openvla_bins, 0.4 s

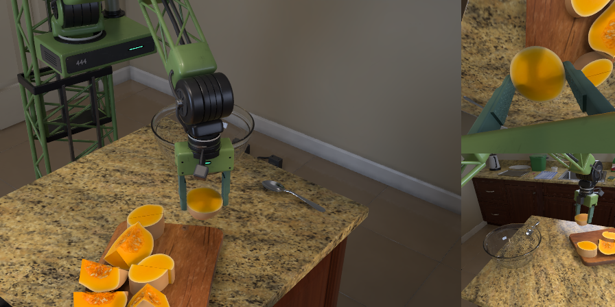R -55 102 1249, -2 85 53, -98 10 -20, 76. Base. Camera 1794, 2 -85 -52

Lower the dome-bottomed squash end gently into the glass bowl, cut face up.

127 120 135 128 128 128 177 128 128 128
